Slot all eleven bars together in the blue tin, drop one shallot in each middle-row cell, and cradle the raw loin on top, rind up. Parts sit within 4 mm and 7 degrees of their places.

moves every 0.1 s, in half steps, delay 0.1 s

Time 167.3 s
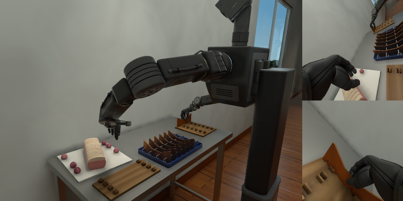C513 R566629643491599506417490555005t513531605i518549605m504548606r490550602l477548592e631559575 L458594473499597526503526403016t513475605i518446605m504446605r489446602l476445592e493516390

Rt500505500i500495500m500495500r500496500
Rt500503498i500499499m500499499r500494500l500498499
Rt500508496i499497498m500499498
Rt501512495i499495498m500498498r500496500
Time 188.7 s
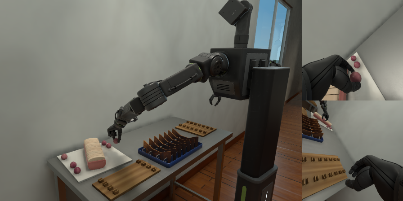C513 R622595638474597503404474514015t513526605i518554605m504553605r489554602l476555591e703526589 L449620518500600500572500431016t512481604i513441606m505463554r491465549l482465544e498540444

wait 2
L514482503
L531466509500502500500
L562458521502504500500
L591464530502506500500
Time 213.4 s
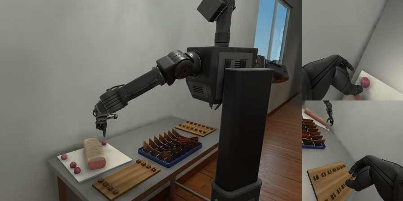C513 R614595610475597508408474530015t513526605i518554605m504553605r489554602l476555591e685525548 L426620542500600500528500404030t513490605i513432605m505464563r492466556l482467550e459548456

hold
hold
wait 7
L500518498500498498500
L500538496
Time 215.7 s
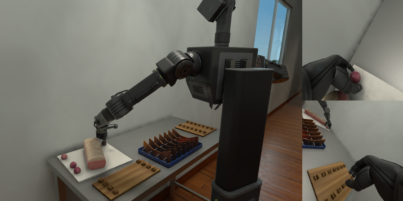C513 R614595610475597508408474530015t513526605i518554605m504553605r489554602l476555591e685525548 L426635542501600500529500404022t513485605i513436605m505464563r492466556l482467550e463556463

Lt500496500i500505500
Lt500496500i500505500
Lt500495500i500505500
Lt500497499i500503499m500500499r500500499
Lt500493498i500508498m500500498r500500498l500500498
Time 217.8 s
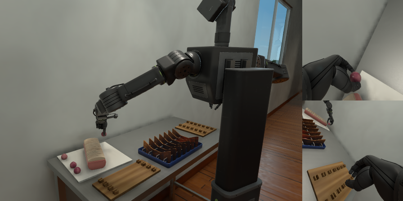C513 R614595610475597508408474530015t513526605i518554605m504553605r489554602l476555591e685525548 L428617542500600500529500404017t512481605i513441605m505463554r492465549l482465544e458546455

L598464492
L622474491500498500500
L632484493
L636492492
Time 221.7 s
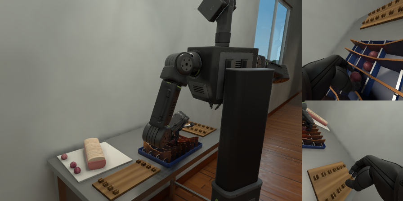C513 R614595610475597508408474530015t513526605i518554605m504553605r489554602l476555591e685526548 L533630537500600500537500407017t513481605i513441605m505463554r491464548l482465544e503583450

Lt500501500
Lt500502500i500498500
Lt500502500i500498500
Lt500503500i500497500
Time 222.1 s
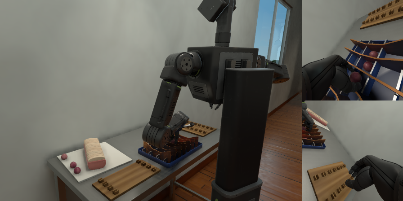C513 R614595610475597508408474530015t513526605i518554605m504553605r489554602l476555591e685526548 L533630538500600500537500407020t513483605i513439605m505463554r491464548l482465544e503583450

Lm500501504r500500502l500500501
Lm500501506r500500503l501502504
Li500499500m500501506r500501503l500501503
Lm500500504r501503504
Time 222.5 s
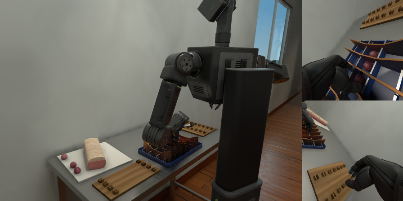C513 R614595610475597508408474530015t513526605i518554605m504553605r489554602l476555591e685526548 L533630538500600500537500407023t513485605i513437605m505464560r491465551l482466547e503583450

Lr500502503l500500501
Lm500500502r500501503l500500501
Lr500499503l501501503
Lr500500502l500500501
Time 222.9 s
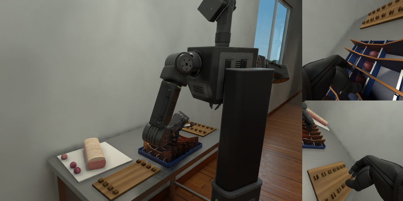C513 R614595610475597508408474530015t513526605i518554605m504553605r489554602l476555591e685526548 L533630538500600500537500407023t513486605i513436605m505464562r492467554l482466548e503583450

Lr500500501l500500501
Ll500500501
hold
Ll501501501
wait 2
L494476495t500504500i500495500
L487450491500498500500
L464426477500496500500e495492470
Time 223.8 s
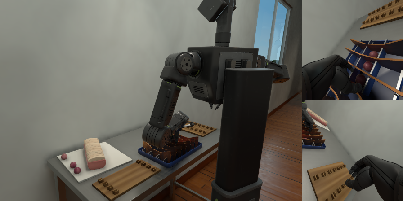C513 R614595610475597508408474530015t513526605i518554605m504553605r489554602l476555591e685526548 L533628537500600499537499407026t513487605i513434605m505464562r492467555l482467550e502582449

L441420463500492500500e501488446
L413432447500488500500e486474427
L394450437500484500500e459458423
L383472430500482500500e439444421
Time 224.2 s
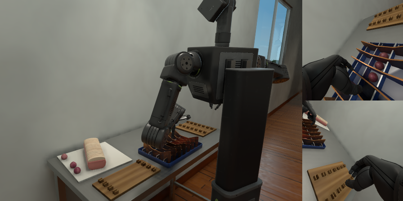C513 R614595610475597508408474530015t513526605i518554605m504553605r489554602l476555591e685526548 L522615531501600499542499409029t513489605i513431605m505464562r492467555l482467550e499578439

L379486428500478502500e431432422
L379494428500474502500
L379498428500472502500
L379500428500468502500
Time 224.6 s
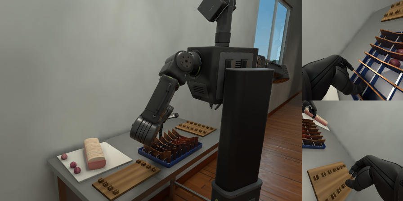C513 R614595610475597508408474530015t513526605i518554605m504553605r489554602l476555591e685526548 L502613519501600500553499415029t513489605i513431605m505464562r492467555l482467550e488566426

L379500428500466502500
L379500426500462502500
L377500426500458502500
L377500426498456502500e484438459
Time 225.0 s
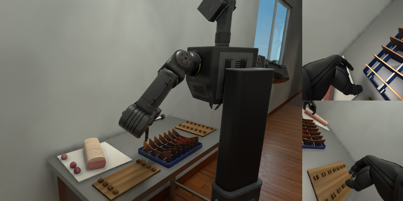C513 R614595610475597508408474530015t513526605i518554605m504553605r489554602l476555591e685526548 L482613507501600500569500428029t513489605i513431605m505464562r492467555l482467550e483553416

L377500428498456502500e489446465
L379500428498458500500e495452468
L379500426500460500500e502460472
L377500426500464502500e504466476
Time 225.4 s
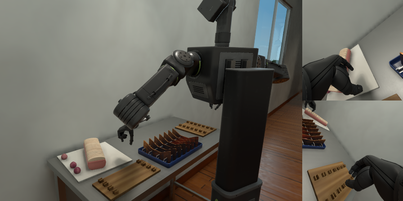C513 R614595610475597508408474530015t513526605i518554605m504553605r489554602l476555591e685526548 L461613496501600500585499447029t513489605i513431605m505464562r492467555l482467550e481544410

L377500426500468502500e506474479
L377498426498470502500e519498484
L377500426498474502500e529518487
L379502424498476502500e520518494
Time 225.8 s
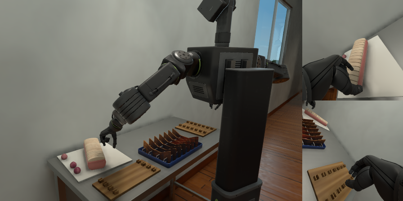C513 R614595610475597508408474530015t513526605i518554605m504553605r489554602l476555591e685526548 L440613484501600500593499463029t513489605i513431605m505464562r492467555l482467550e483541407

L381508426500480502500e510518503
L383516428500484502500e497516512
L390524433500488502500
L415536447498490502500
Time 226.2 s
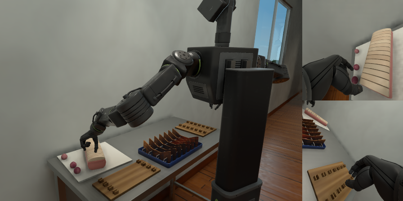C513 R614595610475597508408474530015t513526605i518554605m504553605r489554602l476555591e685526548 L420614472501600500596499474029t513489605i513431605m505464562r492467555l482467550e483544408

L445540463
L474532478
hold
L498504496
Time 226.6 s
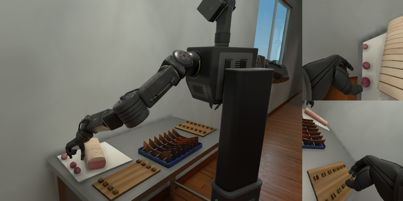C513 R614595610475597508408474530015t513526605i518554605m504553605r489554602l476555591e685526548 L410620466501600500597499477029t513489605i513431605m505464562r492467555l482467550e481545411

hold
hold
hold
hold
hold
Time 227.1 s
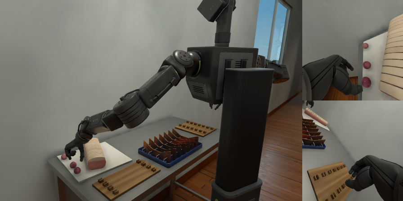C513 R614595610475597508408474530015t513526605i518554605m504553605r489554602l476555591e685526548 L410620466500600499597500477029t513489605i513431605m505464562r492467555l482467550e481545411

L504500500
hold
hold
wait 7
L502514500502500500500
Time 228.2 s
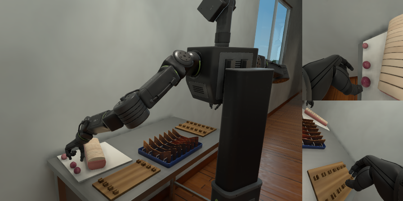C513 R614595610475597508408474530015t513526605i518554605m504553605r489554602l476555591e685526548 L411620466500600499597500477029t513489605i513431605m505464562r492467555l482467550e481546411

L504532500
L504550500
L504556500
L502556500
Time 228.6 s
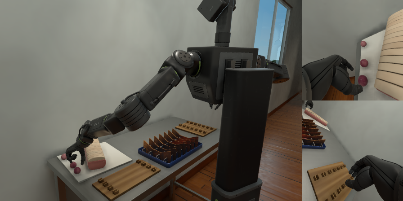C513 R614595610475597508408474530015t513526605i518554605m504553605r489554602l476555591e685526548 L411627466500600500597500477029t513489605i513431605m505464562r492467555l482467550e482550414

L502550500
L502534498
hold
hold
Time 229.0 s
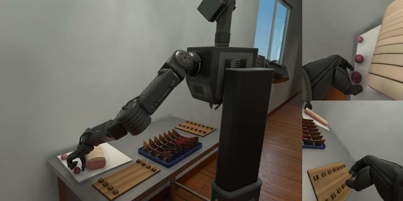C513 R614595610475597508408474530015t513526605i518554605m504553605r489554602l476555591e685526548 L411634466500600500597500477029t513489605i513431605m505464562r492467555l482467550e483554417

L502500498t500496500i500503500
Lt500494500i500505500
Li500505500
Lt500495500i500505500
Lt500496500i500505500
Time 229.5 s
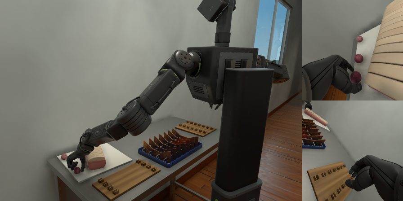C513 R614595610475597508408474530015t513526605i518554605m504553605r489554602l476555591e685526548 L411634466500600500597500477022t513484605i513436605m505464562r492467555l482467550e483554417

Lt500495500i500505500
Lt500495500i500505500
Lt500498500i500503500
Lt500496499i500505499m500500499
Lt500492498i501508498m500500497r500500498l500500498
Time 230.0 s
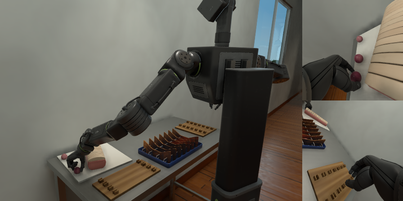C513 R614595610475597508408474530015t513526605i518554605m504553605r489554602l476555591e685526548 L411634466500600500597500477017t513481605i513440606m505464562r492467555l482467550e483554417

L500498500
L500484500t501491498i501508498m500500497r500500497
L500466498m500500497l501500498
L502444498r500500498e492462475
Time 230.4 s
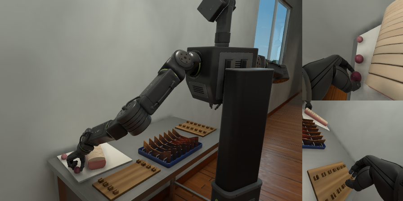C513 R614595610475597508408474530015t513526605i518554605m504553605r489554602l476555591e685526548 L411632466500600500597500477015t513480605i513441605m505464559r492467553l482467548e483553416

L500432498m500500497r500500498l501500498
L502434500
L500444500
L502464500m500499498r500499498l500499498
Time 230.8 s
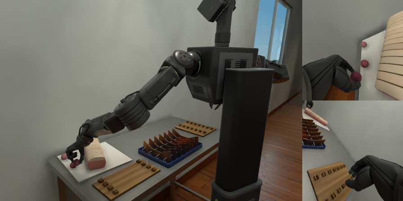C513 R614595610475597508408474530015t513526605i518554605m504553605r489554602l476555591e685526548 L411621466500600500597500477015t513480605i513441605m505464556r492467551l483467546e481546411

hold
hold
hold
hold
L512482505500502500500
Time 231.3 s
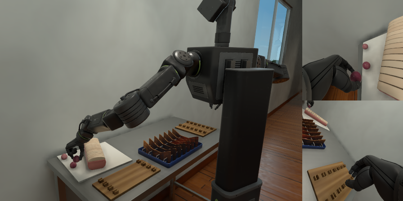C513 R614595610475597508408474530015t513526605i518554605m504553605r489554602l476555591e685526548 L411619466500600500597500477016t513480605i513441605m505463554r492466549l482466544e481545411

L527466514500504500500
L559460529500506500500
L586466543500510500500e530502479
L605478555500514500500e534510481
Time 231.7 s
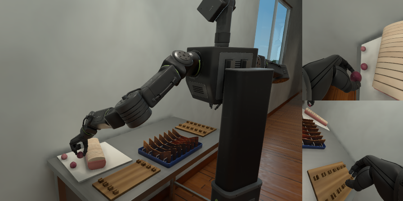C513 R614595610475597508408474530015t513526605i518554605m504553605r489554602l476555591e685526548 L419614471500600500597500474016t513480605i513441605m505463554r492466549l482466544e485544408

L614488560500518500500e531514487
L618496564502522500500e527516492
L620500564502524498500e524518496
L620502564502528498500e518516500
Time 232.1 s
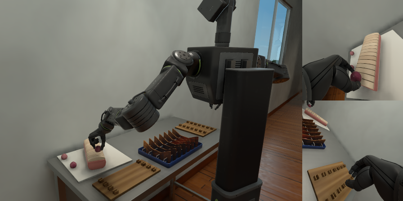C513 R614595610475597508408474530015t513526605i518554605m504553605r489554602l476555591e685526548 L439612481500600500593500463016t513480605i513441605m505463554r492466549l482466544e490547406

L618502564500532498500e512518503
L618502564500538500500e507516507
L620502564500542500500e501516510
L620504562502544498500e495516514
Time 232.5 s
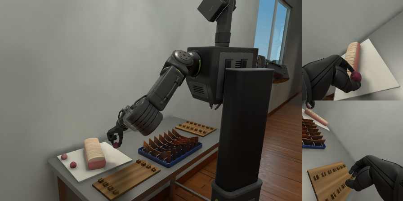C513 R614595610475597508408474530015t513526605i518554605m504553605r489554602l476555591e685526548 L459613492499600500583500445016t513480605i513441605m505463554r492466549l482466544e492550407

L620504562502546498500
L618504562502546498500
L618502564500544498500
L618502564500540498500
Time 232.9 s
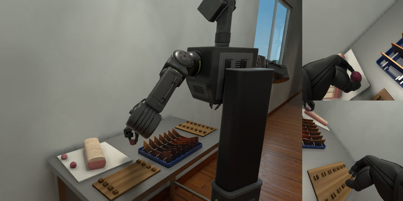C513 R614595610475597508408474530015t513526605i518554605m504553605r489554602l476555591e685526548 L479613503499600500566500425016t513480605i513441605m505463554r492466549l482466544e491555411

L620502564500538498500
L620502564502534498500
L620504564502532498500e531566560
L620506564502526498500e542568565
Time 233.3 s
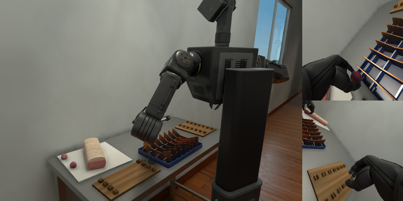C513 R614595610475597508408474530015t513526605i518554605m504553605r489554602l476555591e685526548 L499613514500600500550500413016t513480605i513441605m505463554r492466549l482466544e495566420

L618510562500522498500t499492498r500499499l500499499
L614518560500518498500
L605526555500516498500
L582536543502512500500
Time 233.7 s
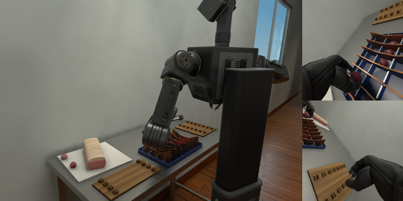C513 R614595610475597508408474530015t513526605i518554605m504553605r489554602l476555591e685526548 L518616525500600500540500408016t512480604i513441605m505463554r492465548l482465544e505577431

L555538527502508500500
L525530512
Lt502491499r499499500
hold
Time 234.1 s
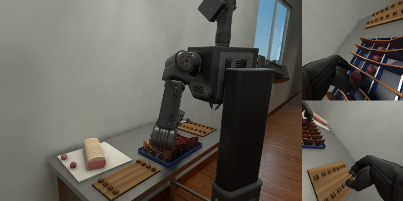C513 R614595610475597508408474530015t513526605i518554605m504553605r489554602l476555591e685526548 L525621529500600500537500407016t512480604i513441605m505463554r492465548l482465543e510580435

hold
hold
hold
hold
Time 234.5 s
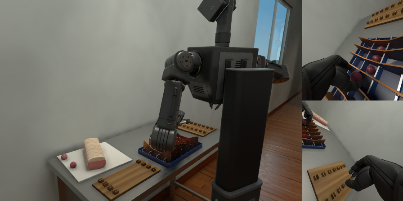C513 R614595611475597508408474530015t513526605i518554605m504553605r489554602l476555591e685526548 L526622529500600500537500407016t513480605i513441605m505463554r491465548l482465543e510580435

hold
L498498496
hold
hold
L500500496
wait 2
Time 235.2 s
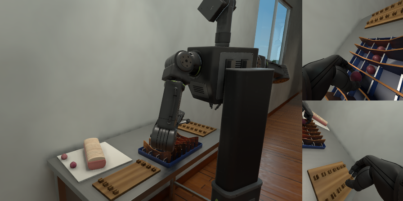C513 R614595610475597508408474530015t513526605i518554605m504553605r489554602l476555591e685526548 L526622529500600500537500407016t513480605i513441605m505463554r491465548l482465543e510580434

hold
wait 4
L500514498
L500530498
L500542496
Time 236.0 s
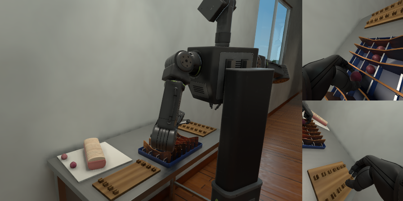C513 R614595610475597508408474530015t513526605i518554605m504553605r489554602l476555591e685526548 L526624529500600500537500407016t513480605i513441605m505463554r491465548l482465543e511580434

L500542496
L498528496
L498514498t500494498i501506499
Lt500498500i500502500
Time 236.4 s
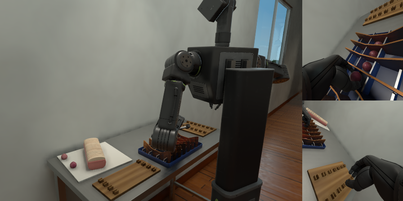C513 R614595610475597508408474530015t513526605i518554605m504553605r489554602l476555591e685526548 L526629529500600500537500407016t513480605i513441605m505463554r491465548l482465543e511580434

Lt500501500i500499500
Lt500501500i500499500
Lt500502500i500498500
Lt500502500i500498500
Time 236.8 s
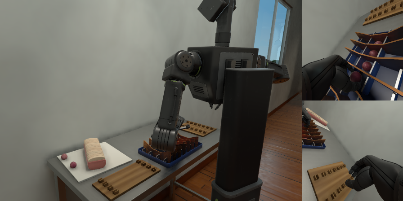C513 R614595610475597508408474530015t513526605i518554605m504553605r489554602l476555591e685526548 L525629529500600500537500407019t512482605i513439605m505463554r491465548l482465543e511580434

Lt500504500i500496500
Lt500504500i500498500m500501504r500501502l500500502
Lm500500505r500502503l500501503
Lt500501500m500500505r501503503
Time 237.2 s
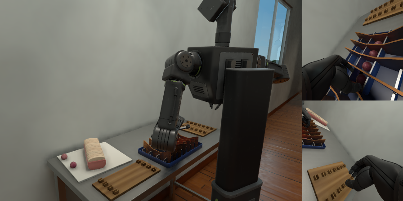C513 R614595610475597508408474530015t513526605i518554605m504553605r489554602l476555591e685526548 L525629529500600500537500407023t512486605i513436605m505463557r491465550l482466545e511580434

Lm500500505r500501505l501502503
Ll501501503
Ll501501502
Ll500500501
